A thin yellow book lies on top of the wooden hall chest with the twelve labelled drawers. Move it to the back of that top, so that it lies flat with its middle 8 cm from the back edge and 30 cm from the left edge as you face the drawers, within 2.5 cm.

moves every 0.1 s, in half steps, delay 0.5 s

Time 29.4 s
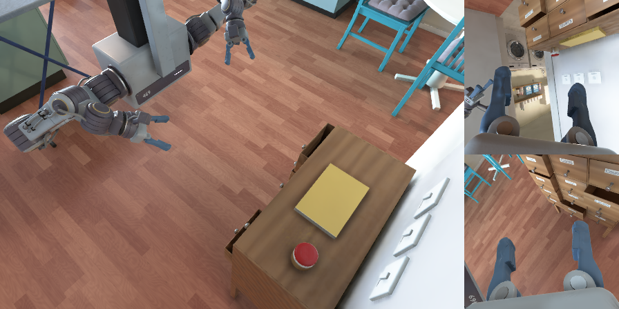C556 R458663375577559524515519403072e365658370 L508662453515553417594466495072e515655550

hold
B500500497
B501501490
B502501479
B504502468
B505502457
B506503447
B507503439
B508504432
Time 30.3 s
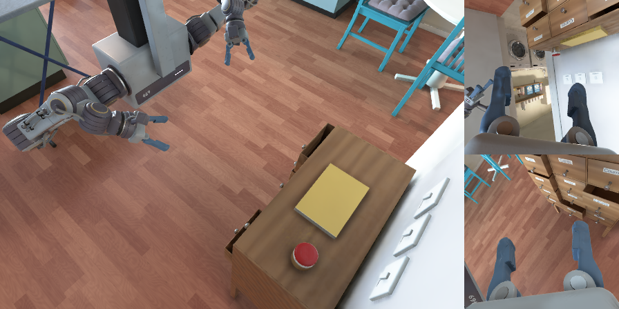C556 R457663375578559522514519403072e364658371 L507662451513553416594466493072e516655549

B508504426
B509504420
B509504417
B510504415
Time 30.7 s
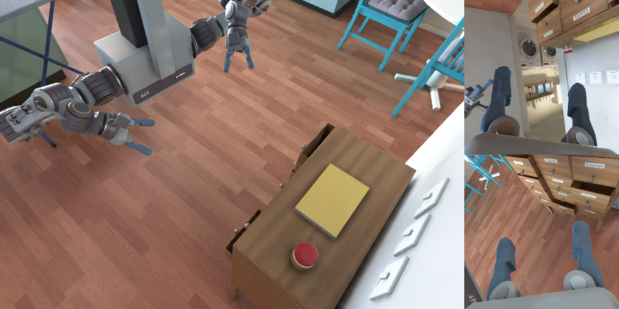C556 R445663370580559512501519402072e354658377 L506662440503553415592466481072e526655537

B510504415
B510504416
B509504419
B508504423
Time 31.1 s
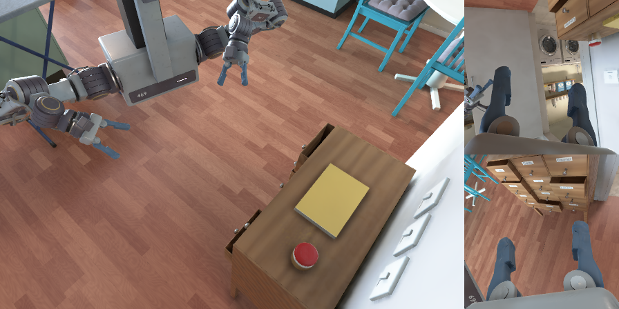C556 R423663366580559492477519405072e335658397 L499662419482553417585466460072e543655506

B508504428
B507504435
B506503443
B505503452
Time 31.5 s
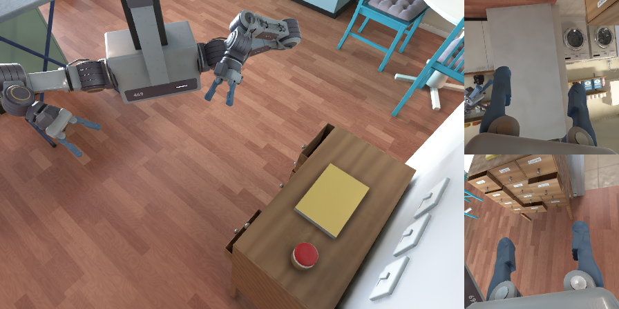C556 R401663368576559474455519413072e323658418 L487662401463553424573466441072e550655475

B505502462
B504502472
B502501483
hold
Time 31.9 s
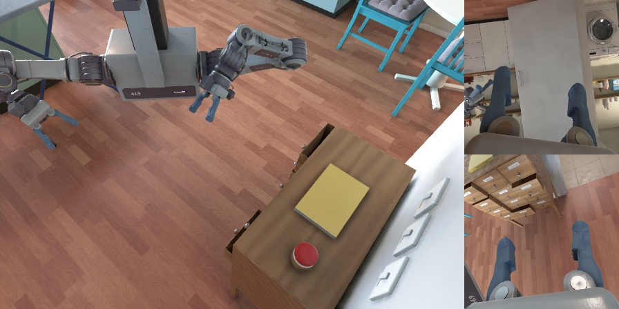C556 R386663372571559461441519422072e318658433 L476662390450553431562466429072e551655455

hold
hold
hold
hold
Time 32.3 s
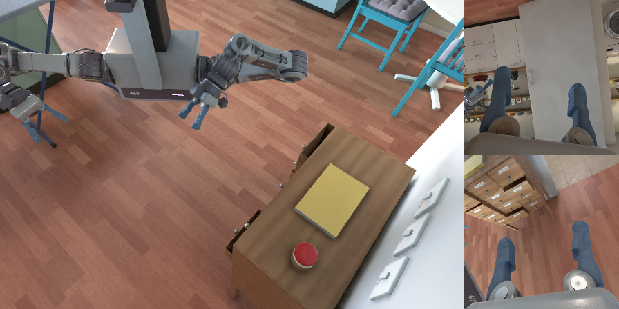C556 R377663376566559454433519428072e316658446 L469662384443553437554466423072e550655438

L517504495501504493500
L538510488502510484500
L567516478504516474500
L590522471507520465500
L612530463507526456500
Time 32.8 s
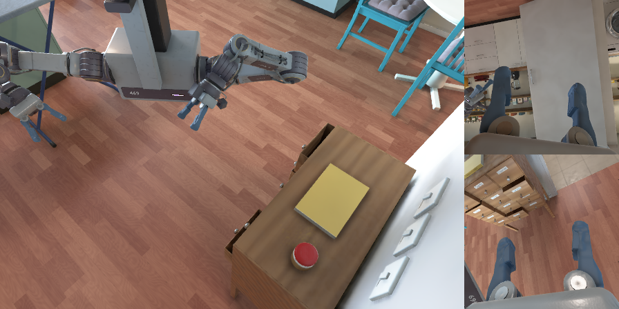C556 R377663376566559454433519428072e316658446 L469662384443553437554466423072e550655438

L628534459509530449500
L632538457510532446500e492476497
L631538460510532446500e484452504
L632540459509532444500e478430514
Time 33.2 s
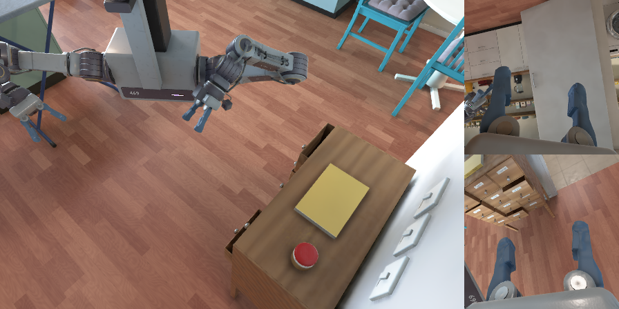C556 R377663376566559454433519428072e316658446 L473663383444557440548463421072e551656439

L641540459508530442500e471420513
L650542458507530440500e462416503
L654544458509530440500e454418494
L654546458508532438500e445420484
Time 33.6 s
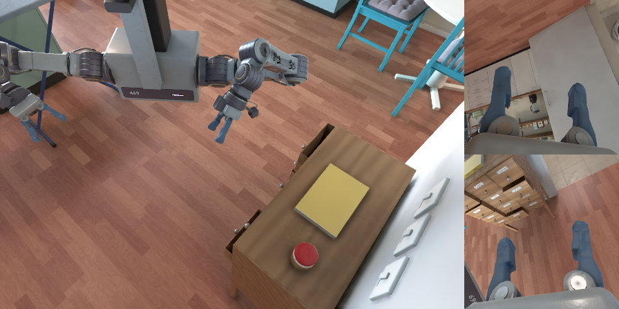C556 R377663376566559454433519428072e316658446 L494669376453574452522457412072e550655439

L653546461508532438500e444432472
L653548461508532438500
L654550463508532438500
L650554464508534438500
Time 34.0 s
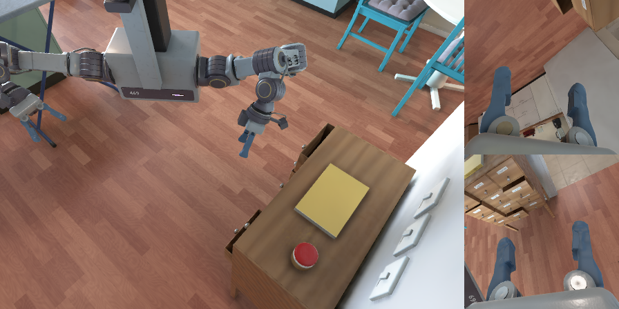C556 R377663376566559454433519428072e316658446 L512675370467586461497458409072e547646440

L646558466508534438500
L632558472508532442500
L614556477506528447500
L590548486504522459500
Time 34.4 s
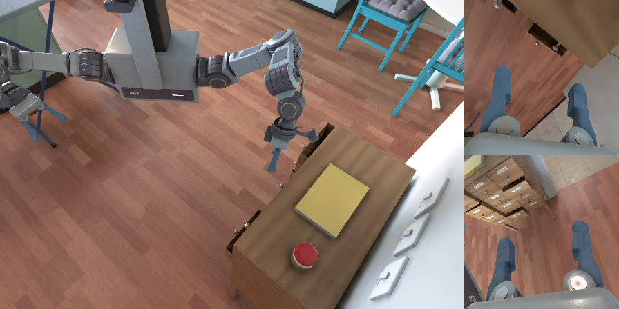C556 R377663376566559454433519428072e316658446 L538683363492595471466470411072e537635434

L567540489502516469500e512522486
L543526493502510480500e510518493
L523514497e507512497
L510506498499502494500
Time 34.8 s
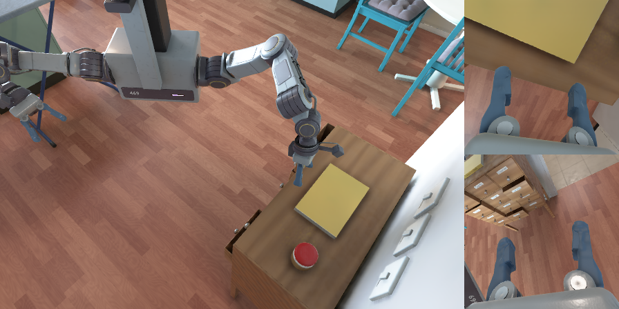C556 R377663376566559454433519428072e316658446 L558691359514596474446485417072e535635428

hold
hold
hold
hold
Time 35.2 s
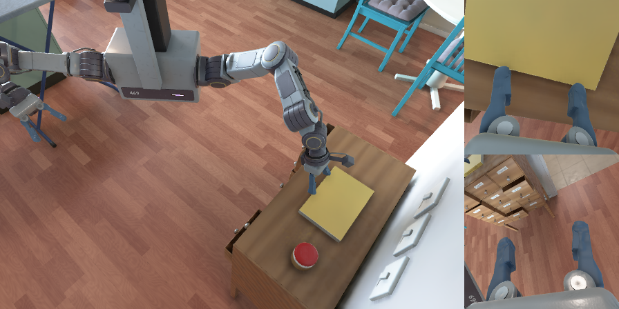C556 R377663376566559454433519428072e316658446 L570698357530592474436499423072e536639424

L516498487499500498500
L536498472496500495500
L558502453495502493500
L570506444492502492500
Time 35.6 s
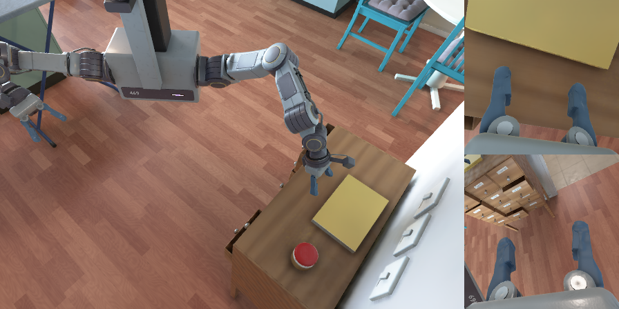C556 R377663376566559454433519428072e316658446 L571699356531591474435500424072e536639425

L566510446494502492500
L555512455494502492500
L535508470
hold
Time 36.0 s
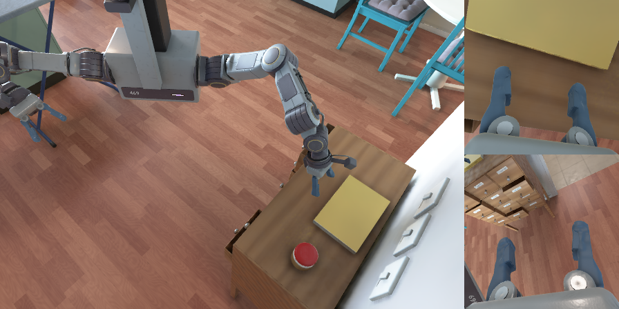C556 R377663376566559454433519428072e316658446 L573698355532591473435500424072e535640423

hold
hold
hold
hold
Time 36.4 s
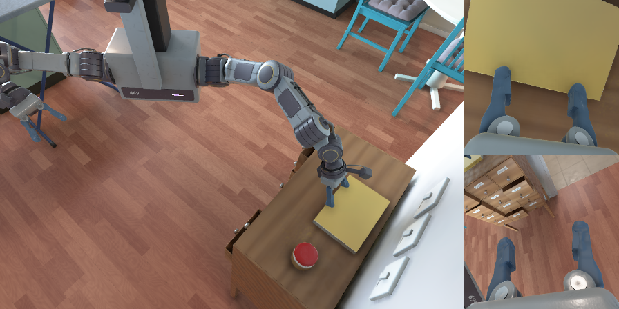C556 R377663376566559454433519428072e316658446 L584700346535589470435500424072e532648412

L502510499
L502524499499500503500
L502536499
L500540500
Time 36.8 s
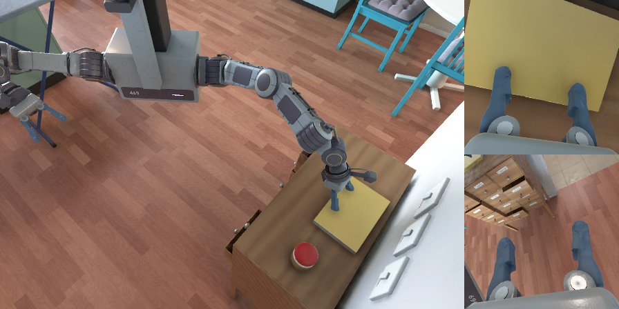C556 R377663376566559454433519428072e316658446 L585700345536588469434500424072e531649411

L500534496
L501530491500500500500
L503524481500498500500
L505518470497496499500
L505516461
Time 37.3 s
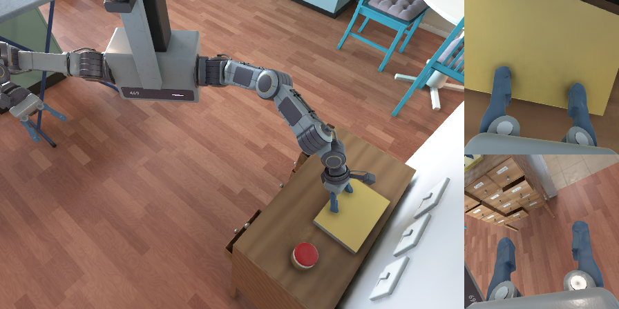C556 R377663376566559454433519428072e316658446 L585704345535588469435500424072e532650411

L502514464497496499500
L499514468
hold
hold
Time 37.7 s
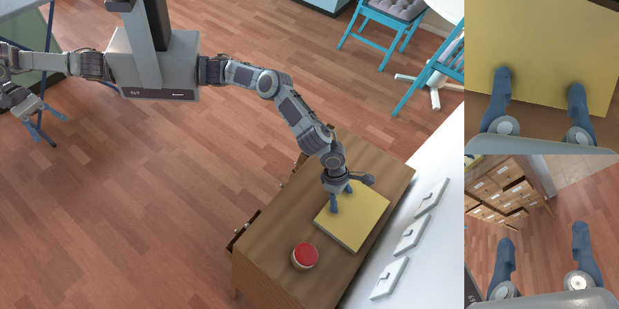C556 R378663376566559454433519428072e316658446 L586704344536588469435500424072e531651409

hold
hold
hold
hold
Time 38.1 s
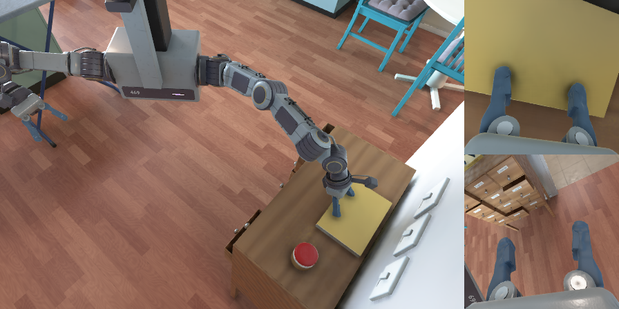C556 R377663377566559454433519428072e316658446 L586704341536588470437500423072e528656405

L496500500
L494484502
L487464510502502504500
L476444519
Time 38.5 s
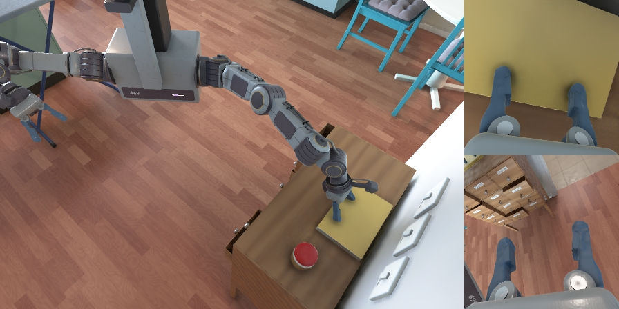C556 R377663376566559454433519428072e316658446 L586704339537588469437500423072e528657404

L461434532504500505500
L445434545504500505500
L434444554505502507500
L433454557504502505500
L441468551504502505500
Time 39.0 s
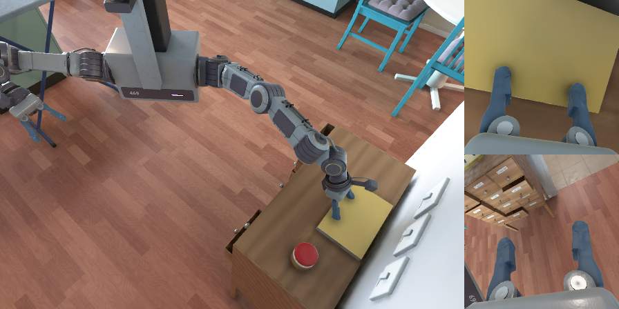C556 R377663376566559454433519428072e316658446 L585700340536588469436500423072e527654405

L451478543
L466488527503500503500
hold
L494498507503500501500
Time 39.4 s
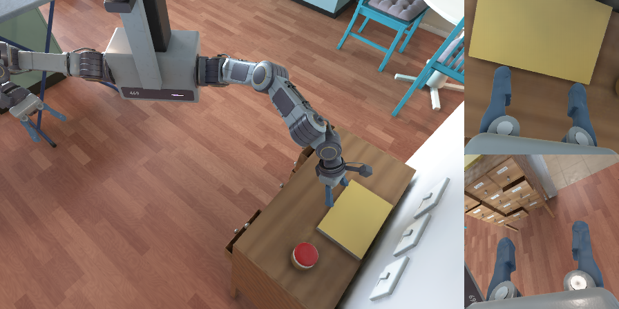C556 R377663376566559454433519428072e316658446 L577692346534589471436499423072e528643411

hold
hold
L500500500
hold
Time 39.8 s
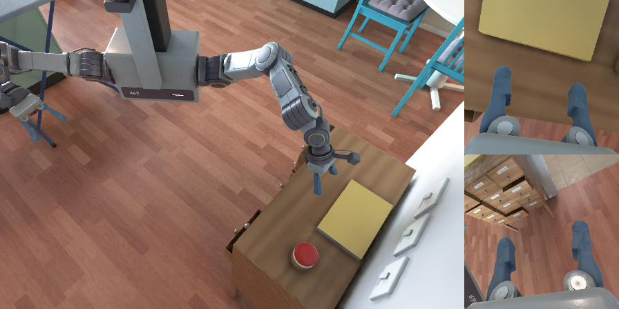C556 R377663376566559454433519428072e316658446 L570688352533590472436499423072e531636421

hold
hold
hold
hold
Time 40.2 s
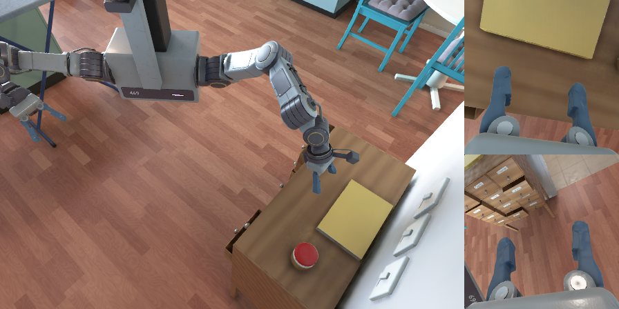C556 R377663376566559454433519428072e316658446 L570688353532590472436500424072e531636421

hold
hold
hold
hold
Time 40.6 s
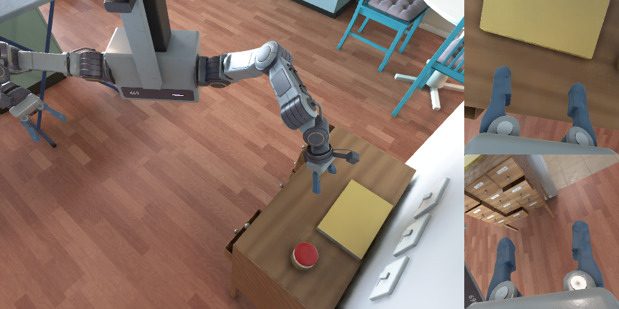C556 R377663376566559454433519428072e316658446 L570688353532590472436500424072e531636421

done
